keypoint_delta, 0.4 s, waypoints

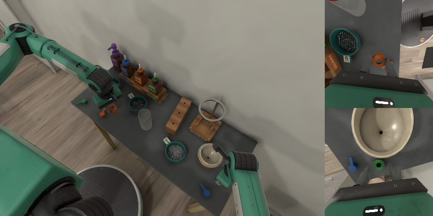R 243 791 142, 0 100 0, 73 0 68, 54. L -234 760 445, 0 100 0, -81 0 -59, 38. Base. Camera 1617, 0 86 51, 100 0 0

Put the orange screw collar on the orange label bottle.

R500500500 L564403595515499492485499509 B500500500
